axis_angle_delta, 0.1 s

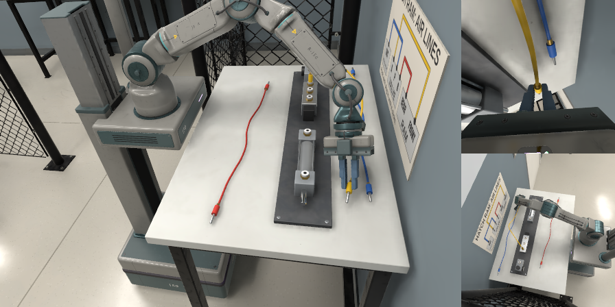R 683 -280 906, 9 -58 -81, 93 -23 27, 14. Base. Camera 586 -909 1542, -23 73 -64, 97 21 -11

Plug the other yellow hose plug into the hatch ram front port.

position: -0.2 -0.1 1.5; rotation: 0.52 -0.77 -0.36 9.9; gripper: 0.0
base: 0.0 0.0 0.0
